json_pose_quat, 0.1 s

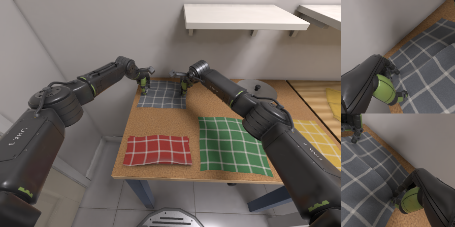R 697 -41 815, -1 9 -100, 98 17 0, 0, tips 15 33 124, 17 48 124, 7 45 63, -10 43 56, -22 42 51. L 716 155 815, -3 -8 -100, -98 18 1, 29, tips 15 -17 124, 15 -77 126, 7 -44 74, -10 -40 66, -22 -39 59. Base. Head 2 48. Camera 102 3 1308, 67 2 -75, 3 -100 0
{"right": {"position": [0.697, -0.041, 0.815], "rotation": [0.032, -0.642, -0.766, -0.029], "gripper": 0.000, "thumb": [0.015, 0.033, 0.124], "index": [0.017, 0.048, 0.124], "middle": [0.007, 0.045, 0.063], "ring": [-0.010, 0.043, 0.056], "little": [-0.022, 0.042, 0.051]}, "left": {"position": [0.716, 0.155, 0.815], "rotation": [0.037, 0.640, -0.767, 0.024], "gripper": 0.029, "thumb": [0.015, -0.017, 0.124], "index": [0.015, -0.077, 0.126], "middle": [0.007, -0.044, 0.074], "ring": [-0.010, -0.040, 0.066], "little": [-0.022, -0.039, 0.059]}, "base": [0.000, 0.000, 0.000], "head": [0.034, 0.838]}

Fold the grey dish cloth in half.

{"right": {"position": [0.696, -0.042, 0.813], "rotation": [0.033, -0.642, -0.766, -0.027], "thumb": [0.016, 0.043, 0.121], "index": [0.018, 0.039, 0.120], "middle": [0.007, 0.044, 0.063]}, "left": {"position": [0.716, 0.155, 0.812], "rotation": [0.041, 0.640, -0.767, 0.020], "thumb": [0.015, -0.016, 0.124], "index": [0.015, -0.078, 0.125], "middle": [0.007, -0.044, 0.073], "little": [-0.021, -0.039, 0.059]}, "head": [0.033, 0.836]}
